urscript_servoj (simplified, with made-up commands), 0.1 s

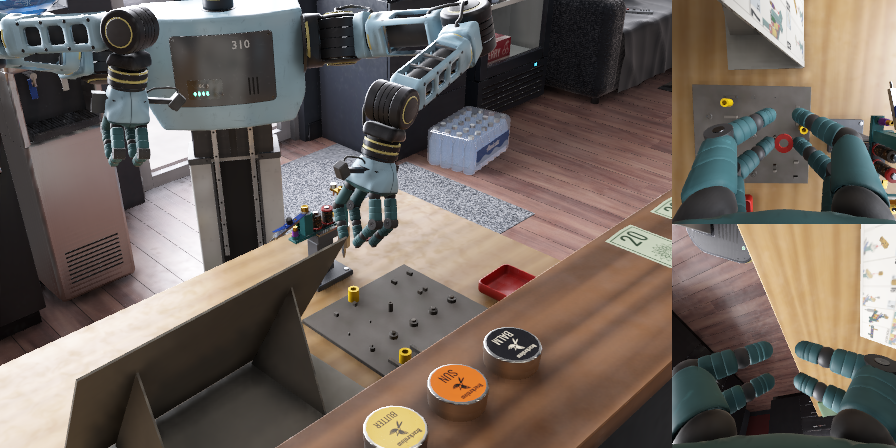R joints 117 41 -96 108 -75 104 -130, 429 -172 1120, 6 -20 -98, 96 26 0, 18, tips 19 -17 109, 19 17 109, -19 17 109, -19 -17 109. L joints 110 57 -114 104 -76 62 -103, 512 196 998, 18 -28 -94, -83 -56 1, 16, tips 19 16 130, 19 -16 130, -19 -18 131, -19 18 131. Torso joints 712. Base. Camera 1593 21 1639, -86 11 -49, 14 99 -3
right: servoj([2.0374, 0.7219, -1.6717, 1.8928, -1.3097, 1.8219, -2.2607])
right: rq_move(213)
right: set_thumb([0.019, -0.017, 0.109])
right: set_index([0.019, 0.017, 0.109])
right: set_middle([-0.019, 0.017, 0.109])
right: set_ring([-0.019, -0.017, 0.109])
left: servoj([1.9265, 0.9864, -1.9855, 1.8188, -1.3250, 1.0802, -1.7890])
left: rq_move(220)
left: set_thumb([0.019, 0.016, 0.130])
left: set_index([0.019, -0.016, 0.130])
left: set_middle([-0.019, -0.018, 0.131])
left: set_ring([-0.019, 0.018, 0.131])
set_torso([0.712])
set_base([0.000, 0.000, 0.0000])

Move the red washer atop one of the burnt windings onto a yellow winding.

right: servoj([2.0361, 0.7223, -1.6723, 1.8930, -1.3099, 1.8209, -2.2608])
right: set_middle([-0.019, 0.018, 0.109])
left: servoj([1.7847, 0.8496, -1.9712, 1.4911, -1.2572, 1.0197, -2.0151])
left: rq_move(219)
left: set_middle([-0.019, -0.015, 0.130])
left: set_ring([-0.019, 0.015, 0.130])
